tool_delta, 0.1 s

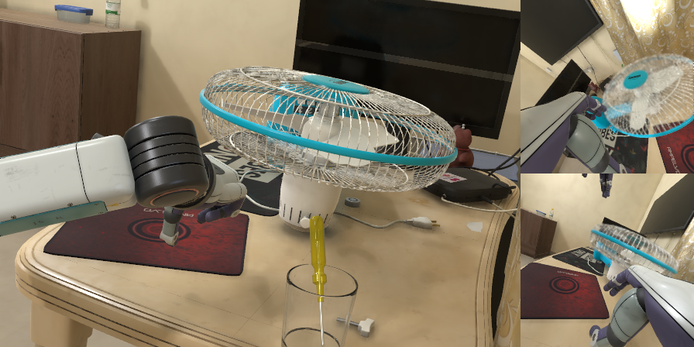R -54 303 769, -11 88 47, 48 -36 80, 62, tips 14 9 122, 24 86 123, 6 86 123, -9 31 78, -18 32 70. L -103 21 1080, 0 100 0, -92 0 -40, 93, tips 15 10 122, 21 -103 119, 4 -105 123, -13 -106 119, -28 -102 98. Camera 402, 3 29 96, 99 -12 0

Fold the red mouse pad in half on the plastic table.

R519506518511494488504t501498500i500501500m500501500r500499499l500500500 L500500500
